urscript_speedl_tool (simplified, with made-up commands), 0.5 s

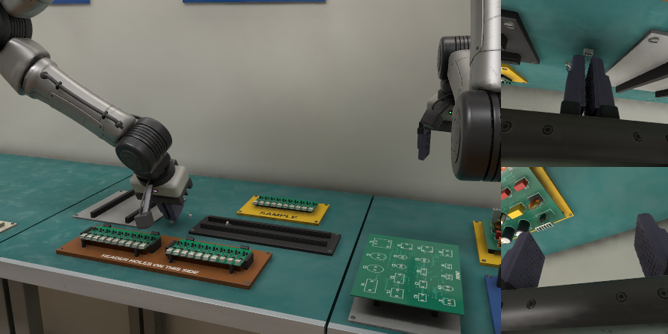R 365 234 868, 8 99 11, -83 0 56, 94. L -150 357 917, 18 86 49, -94 0 34, 5. Base. Camera 1186, 0 28 96, 100 0 0

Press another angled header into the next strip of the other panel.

right: speedl(in_tool([0.000, 0.000, 0.000, 0.00, 0.00, 0.00]), a=5)
right: rq_move(0)
left: speedl(in_tool([-0.003, -0.008, -0.028, -0.16, 0.37, -0.35]), a=5)
left: rq_move(236)
set_base([0.000, 0.000, 0.000])
